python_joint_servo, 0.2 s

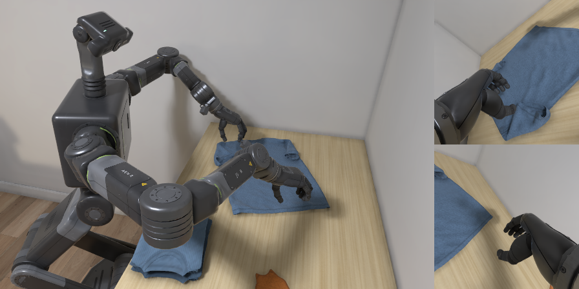R joints 106 56 -106 107 56 -49 57, 577 -226 138, 18 4 -98, 97 17 18, 45, tips 15 17 124, 21 77 125, 4 77 125, -12 78 122, -28 80 109. L joints 102 57 -103 127 50 -62 69, 467 175 104, 7 -2 -100, -97 22 -7, 42, tips 15 -19 124, 21 -75 125, 4 -75 125, -13 -75 122, -27 -77 109. Torso joints 242. Base. Camera 278 -937 791, 10 84 -54, 99 -12 -1
right.servo_j([1.857, 0.969, -1.852, 1.860, 0.974, -0.848, 0.997])
right.gripper.move(0.045)
right.move_thumb(0.015, 0.017, 0.124)
right.move_index(0.021, 0.077, 0.125)
right.move_middle(0.004, 0.077, 0.125)
right.move_ring(-0.012, 0.078, 0.122)
right.move_little(-0.028, 0.080, 0.109)
left.servo_j([1.773, 1.001, -1.805, 2.208, 0.873, -1.075, 1.202])
left.gripper.move(0.042)
left.move_thumb(0.015, -0.019, 0.124)
left.move_index(0.021, -0.075, 0.125)
left.move_middle(0.004, -0.075, 0.125)
left.move_ring(-0.013, -0.075, 0.122)
left.move_little(-0.027, -0.077, 0.109)
torso.move(0.242)
base.move(0.000, 0.000, 0.000)

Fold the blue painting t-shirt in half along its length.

right.servo_j([1.857, 0.971, -1.851, 1.871, 0.967, -0.854, 1.007])
left.servo_j([1.772, 1.001, -1.805, 2.209, 0.871, -1.075, 1.203])
left.move_thumb(0.015, -0.018, 0.124)
left.move_ring(-0.013, -0.076, 0.122)
left.move_little(-0.027, -0.078, 0.109)
